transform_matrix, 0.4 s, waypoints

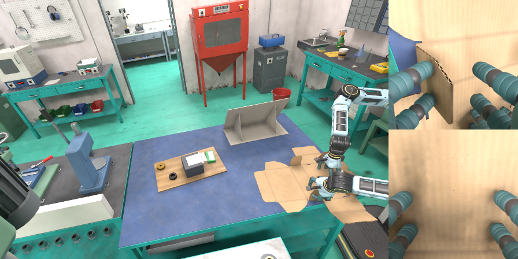R 476 -32 16, 0 0 -100, 4 -100 0, 76, tips 19 -46 131, 19 46 131, -19 46 131, -19 -46 131. L 602 97 62, 1 -50 -87, 3 -87 50, 36, tips 18 26 131, 19 -26 131, -19 -26 131, -19 26 131. Base. Camera 1070 717 936, 9 -81 -58, -99 -2 -13
right matrix: 0.999 0.038 0.002 0.476 0.038 -0.999 0.001 -0.032 0.002 -0.001 -1.000 0.016; gripper: 0.076; thumb: 0.019 -0.046 0.131; index: 0.019 0.046 0.131; middle: -0.019 0.046 0.131; ring: -0.019 -0.046 0.131
left matrix: 0.999 0.033 0.014 0.602 0.035 -0.865 -0.500 0.097 -0.004 0.500 -0.866 0.062; gripper: 0.036; thumb: 0.018 0.026 0.131; index: 0.019 -0.026 0.131; middle: -0.019 -0.026 0.131; ring: -0.019 0.026 0.131
base: 0.000 0.000 0.000

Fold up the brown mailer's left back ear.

right matrix: 0.999 0.033 -0.008 0.475 0.033 -0.999 0.001 -0.033 -0.008 -0.001 -1.000 0.005; gripper: 0.077; thumb: 0.019 -0.047 0.131; ring: -0.019 -0.048 0.132
left matrix: 0.999 0.030 0.022 0.605 0.037 -0.870 -0.492 0.050 0.004 0.493 -0.870 0.041; gripper: 0.034; thumb: 0.018 0.025 0.131; index: 0.019 -0.025 0.131; middle: -0.019 -0.025 0.131
